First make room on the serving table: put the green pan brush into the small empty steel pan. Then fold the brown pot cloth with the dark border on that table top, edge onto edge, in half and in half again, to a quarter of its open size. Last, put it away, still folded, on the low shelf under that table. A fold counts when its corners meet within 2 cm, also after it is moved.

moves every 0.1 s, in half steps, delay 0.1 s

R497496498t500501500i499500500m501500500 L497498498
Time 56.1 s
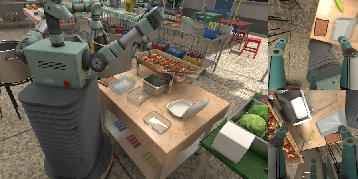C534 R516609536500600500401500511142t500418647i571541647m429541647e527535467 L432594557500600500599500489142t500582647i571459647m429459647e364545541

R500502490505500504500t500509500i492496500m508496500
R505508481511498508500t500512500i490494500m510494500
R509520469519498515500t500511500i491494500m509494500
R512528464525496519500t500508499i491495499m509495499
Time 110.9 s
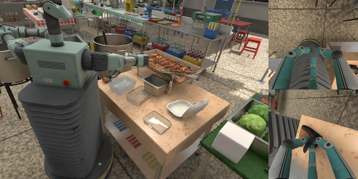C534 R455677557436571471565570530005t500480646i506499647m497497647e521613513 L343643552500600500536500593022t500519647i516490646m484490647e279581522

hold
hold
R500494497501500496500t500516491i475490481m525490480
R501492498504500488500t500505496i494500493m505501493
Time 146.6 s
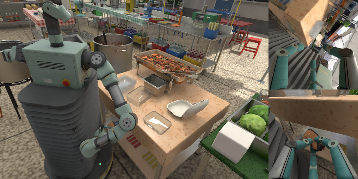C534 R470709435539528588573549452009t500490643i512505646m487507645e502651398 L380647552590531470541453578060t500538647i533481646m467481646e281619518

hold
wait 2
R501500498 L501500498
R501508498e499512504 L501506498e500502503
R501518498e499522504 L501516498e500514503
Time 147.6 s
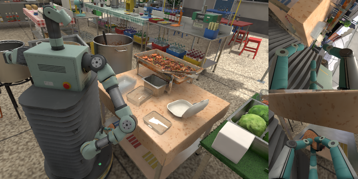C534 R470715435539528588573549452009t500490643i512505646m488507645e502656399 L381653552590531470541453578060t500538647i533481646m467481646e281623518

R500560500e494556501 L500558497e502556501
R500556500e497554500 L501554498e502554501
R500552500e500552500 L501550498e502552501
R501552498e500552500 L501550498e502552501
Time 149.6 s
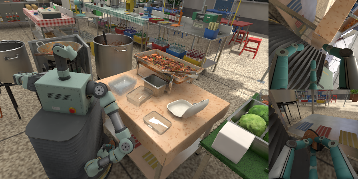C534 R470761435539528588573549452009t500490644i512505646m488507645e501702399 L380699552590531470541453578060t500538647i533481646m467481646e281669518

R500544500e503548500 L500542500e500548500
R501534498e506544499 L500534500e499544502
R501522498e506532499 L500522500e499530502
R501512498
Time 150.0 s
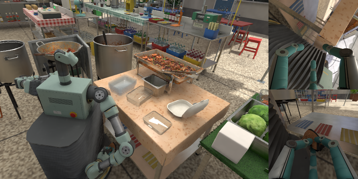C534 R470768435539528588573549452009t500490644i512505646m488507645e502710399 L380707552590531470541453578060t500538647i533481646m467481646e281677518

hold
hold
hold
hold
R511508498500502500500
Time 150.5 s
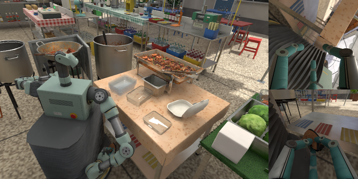C534 R470769435539528588573549452009t500490644i512505646m488507645e502712399 L380707552590531470541453578060t500538647i533481646m467481646e280679518

R522518497500506500500
R539530495498510499500
R552538492498512499500
R564548491497514500500
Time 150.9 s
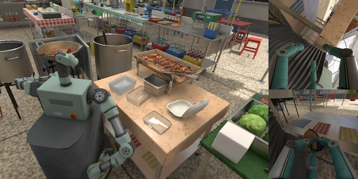C534 R475773434542528586571549450009t500490644i512505646m488507645e502712399 L380707552590531470541453578060t500538647i533481646m467481646e280679518

R574556489497516500500
R578560489497518500500
R577558488497518500500
R568552489497516500500
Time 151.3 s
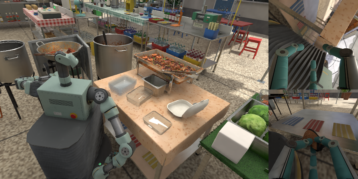C534 R487783433549529582566548443009t500490643i513504646m488508645e502713400 L380707552590531470541453578060t500538647i533481646m467481646e280679518

R559544492497514500500
R545534494499510502500
R534524495499508502500
R519514495t500509496
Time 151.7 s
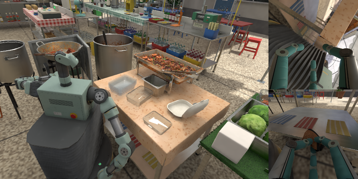C534 R497790431555530578562548438009t500490643i513504646m488508645e501714401 L380707552590531470541453578060t500538647i533481646m467481646e280679518

hold
R503500500500502500500
Ri481492488
R500498500
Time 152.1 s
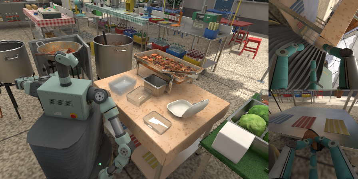C534 R499791431556531577561548436009t500490644i513504646m488508645e501715401 L380707552590531470541453578060t500538647i533481646m467481646e280679518

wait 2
Re491492483
Re484484468
R498500499e477480457
Re473480457
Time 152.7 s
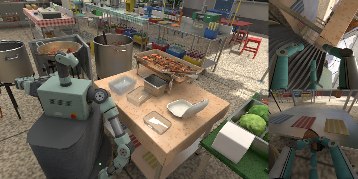C534 R499791431557531576560548436009t500490644i513504646m488508645e500713399 L380707552590531470541453578060t500538647i533481646m467481646e280679518

Re468480456
Re466478456
Re463478457
Re459480458
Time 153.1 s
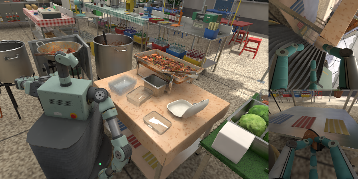C534 R499792431557531576560548436009t500490644i513504646m488508645e494710391 L380707552590531470541453578060t500538647i533481646m467481646e280679518

Re455482460
Re449482461
R501498498e445484463
Re441486465
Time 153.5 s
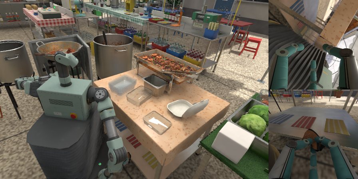C534 R499792431557531576560548436009t500490644i513504646m488508645e487707384 L380707552590531470541453578060t500538647i533481646m467481646e280679518

Re437488470
Re437490474
hold
Re472498491
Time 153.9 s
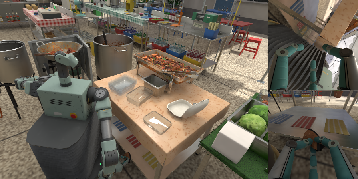C534 R499791431557531576560547436009t500490644i513504646m488508645e476705379 L380707552590531470541453578060t500538647i533481646m467481646e280679518

hold
L501498498
hold
hold
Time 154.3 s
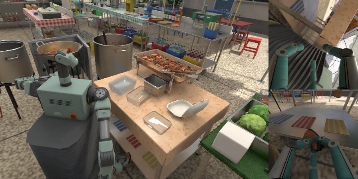C534 R499791431557531576561547436009t500490644i513504646m488508645e473704378 L380707552590531470541453578060t500538647i533481646m467481646e281679518

R502498501
R512498511500506500500
R526500522500512500500
R539500537500522500500
R548500549500528500500
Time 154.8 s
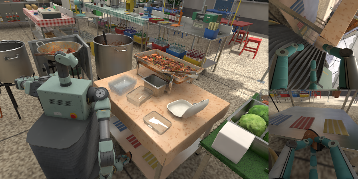C534 R502791433560531574558547433009t500490644i513504646m488508645e473704378 L380707552590531470541453578060t500538647i533481646m467481646e281679518

R556500562500534500500
R562502567500538500500
R565504570500540500500
R565504567500540500500
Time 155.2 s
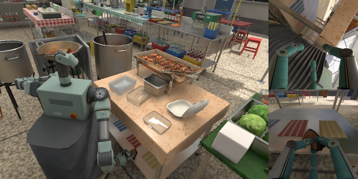C534 R512792443574531560543547423009t500490644i513504646m488508645e471708380 L380708552590531470541453578060t500538647i533481646m467481646e281679518

R560506560500540503500
R552510550499536504500m517489489
R541516539498530506500
R529520527498522506500
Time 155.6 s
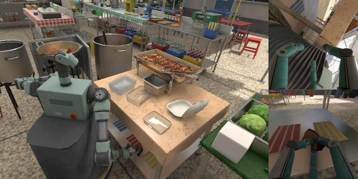C534 R523793453585532542524547415009t500491643i513504646m488509645e467716387 L380708552590531470541453578060t500538647i533481646m467481646e280679518

R515524517496514509500
R505524506495508514500
R496524499493502520500
R491522496491500526500
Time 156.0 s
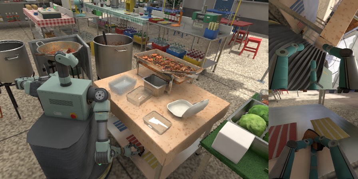C534 R525798455586538534514546412009t500491643i513504646m488509646e465721392 L380707552590531470541453578060t500538647i533481646m467481646e280679518

R489518494488500529500
R489516494487500530500m517488489
R489512494487500530500
R489510494489500532500
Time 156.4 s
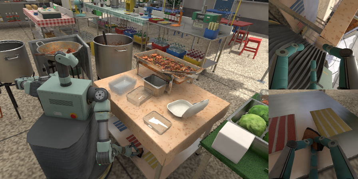C534 R523802454578554531507542409009t500491643i513504646m488509646e468719390 L380707552590531470541453578060t500538647i533481646m467481646e280679518

R492506497491500528500
R494504498492500524500
R496502499493500515500
R497502500496500509500
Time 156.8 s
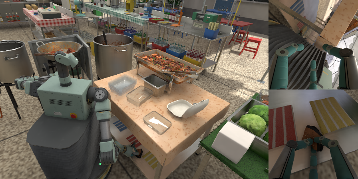C534 R522803454569568527500537407009t500491643i512503645m487509646e474716388 L380707552590531470541453578060t500538647i533481646m467481646e280679518

hold
hold
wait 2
R500502497
R498504499
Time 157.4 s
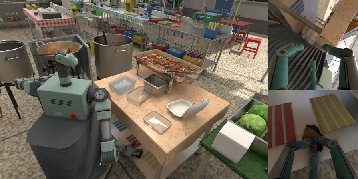C534 R521804454567570526500536407009t500491643i512503645m487509646e476715388 L380707552590531470541453578060t500538647i533481646m467481646e280679518

R498506499
R498506499
R500498500
hold
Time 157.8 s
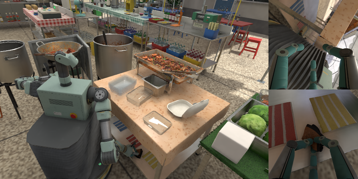C534 R521804454567569526500536407009t500491643i512503645m487509646e475715388 L380707552590531470541453578060t500538647i533481646m467481646e280679518

hold
R501500498
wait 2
R501500498500500503500
R500500497495502514500t500505497i485495491m515490490
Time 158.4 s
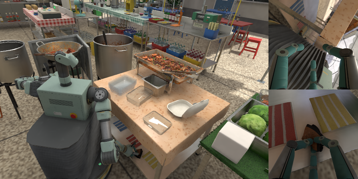C534 R521804454567570526500536407009t500491643i512503645m487509646e476715388 L380707552590531470541453578060t500538647i533481646m467481646e280679518

R500500497491504528500t500493501i498503498m502497496
R498498496487506540500t500481503i512510501m489505500
R496498495486508542500t500478504i516513502m486507500
R494498495487508538500t500479502i517514502m486508500
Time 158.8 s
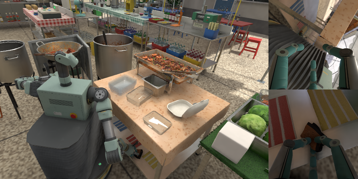C534 R521805453555581521492530405023t500480645i516506645m481510646e483712387 L380707552590531470541453578060t500538647i533481646m467481646e280679518

R492498494490510530500t500490501i513511501m488507500
R489498494493510525500t500498500i509508500m489507501
R491498496494510521500t500502500
R491500496497510518500m493505502
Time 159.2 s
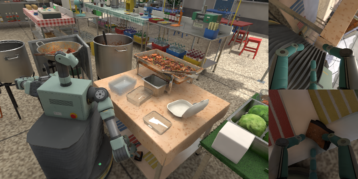C534 R519804452541590513482522404053t500466647i532519646m472516645e493708389 L380707552590531470541453578060t500538647i533481646m467481646e280679518

R492500497498510516500i500501501m494504502
R492500497498510513500i498499501
R494500498497508510500i496498501m496503502
Ri495497500m497502502
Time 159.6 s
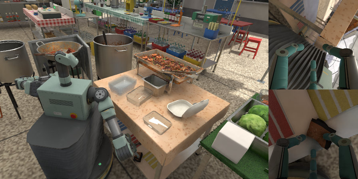C534 R517804451533594509475518405055t500468647i533520647m470518646e497707390 L380707552590531470541453578060t500538647i533481646m467481646e280679518

R498500499i495497500
Ri495497499m498501501
Rm498500501
Ri496498499m499500501
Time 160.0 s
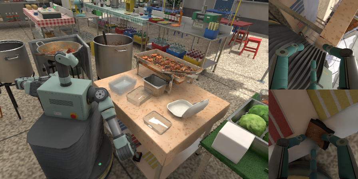C534 R517804451532594508473517405051t500468647i529517647m470518647e498706390 L380707552590531470541453578060t500538647i533481646m467481646e280679518

hold
Rm500500501
Rm500499500
hold
R503502500500502503500m500499500
R503500502m501499500
R508500503499502504500i500500501
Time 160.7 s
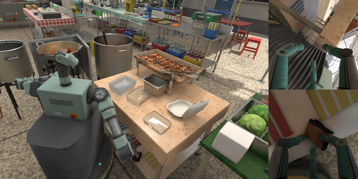C534 R517804451531595508473517405049t500468646i527516646m471517647e498706391 L380707552590531470541453578060t500538647i533481646m467481646e280679518

R509500504500502503500
R512500504500504503500m501500499
R514500505e504502505
R514500505i501500500
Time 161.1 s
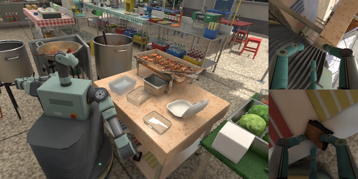C534 R519805452529595507471516406047t500468647i526516647m472516647e501706392 L380707552590531470541453578060t500538647i533481646m467481646e280679518

R512500504500502500500i502500500
R510500500i502501500
hold
R504500498i502501500
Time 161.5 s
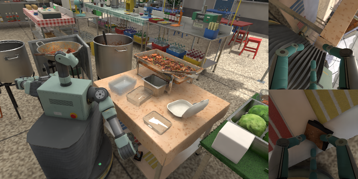C534 R520805452529595507470516406047t500468647i527515646m472516646e501706393 L380707552590531470541453578060t500538647i533481646m467481646e280679518

Ri502501501
Ri503501501
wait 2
R501498498509500502500i502502501
R501496498516500505500
R501494496519500505500
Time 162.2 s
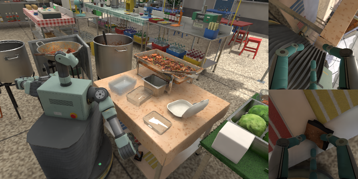C534 R521805452529595507469517406048t500468647i528516647m472516646e501706392 L381707552590531470541453578060t500538647i533481646m467481646e280679518

R501492496519500505500
R501492496516500502500
R501492496514500501500
R500492497510500497500
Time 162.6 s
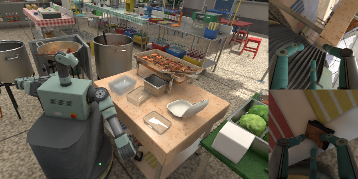C534 R521804452527595518469526409049t500468647i528516647m472516646e501702389 L381707552590531470541453578060t500538647i533481646m467481646e280679518

R498494496506502495500i501501500
R497494498504502495500i500501500
R498494496502502494500
R500492497502500494500
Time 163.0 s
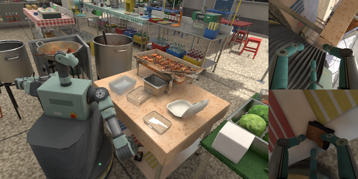C534 R521803452529593522469531410049t500468647i529516647m472516646e498701386 L381707552590531470541453578060t500538647i533481646m467481646e280679518

R500492497502500494500i499500500
R500490497499500494500
R497488498498502493500i499499500
R498486496498502493500
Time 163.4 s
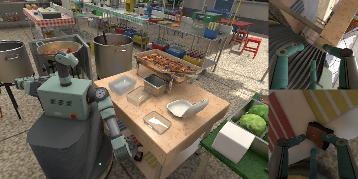C534 R521801451532592522470532410049t500468646i528517647m472516646e495702385 L381707552590531470541453578060t500538647i533481646m467481646e280679518

R498486496498502493500
R498482493496500495500
R496480492494500498500e492496491
R495484481491500498500e494492491
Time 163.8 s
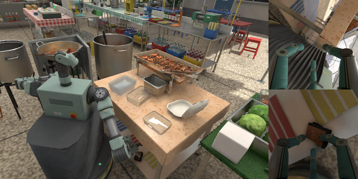C534 R520799451536591520470532410048t500468646i528516647m472516646e493702384 L381707552590531470541453578060t500538647i533481646m467481646e280679518

R493490472490502500500e496492492
R492494461486502502500e499488492
R493494457483502502500
R493494460484502501500
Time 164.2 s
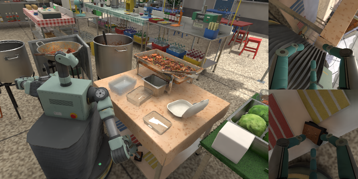C534 R519797446536592514470526408048t500468647i528516647m472516646e492700382 L381707552590531470541453578060t500538647i533481646m467481646e280679518

R495494466487502500500
R496496479
R498498489
hold
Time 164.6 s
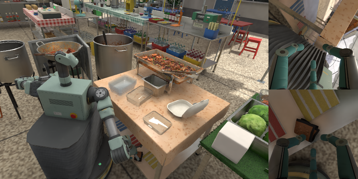C534 R518796440536593507468519407048t500468647i528516647m472516646e492699381 L380707552590531470541453578060t500538647i533481646m467481646e280679518

hold
hold
R502498501t500496500i504502500m496502500
R503496502498498499500t500487500i511506500m489506500
R506496502495496496500t500480500i518510500m482510500
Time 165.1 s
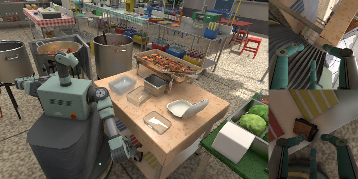C534 R518796440536593506468518407052t500466647i529517647m471517646e492698381 L381707552590531470541453578060t500538647i533481646m467481646e280679518

R509494502494494495500t500475500i522513500m478513500
R510492503489492494500t500478500i520512499m480512500
R514492505488492493500
R515492507484490491500
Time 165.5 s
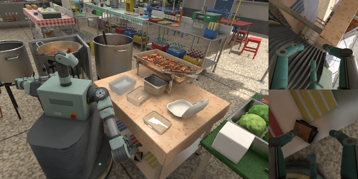C534 R520796440538592503473515405106t500438647i552530647m447531647e493699382 L381707552590531470541453578060t500538647i533481646m467481646e280679518

R516492505484490488500
R518490506484488488500
R521490506481488488500
R522490507481486488500
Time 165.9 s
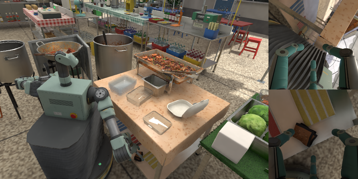C534 R523794441544590497479507402114t500435647i556533646m444533647e495702384 L381707552590531470541453578060t500538647i533481646m467481646e280679518

R521492509480486487500
R522492507480486487500
R522492507480486487500e499526522
R522494507480486487500e499524522
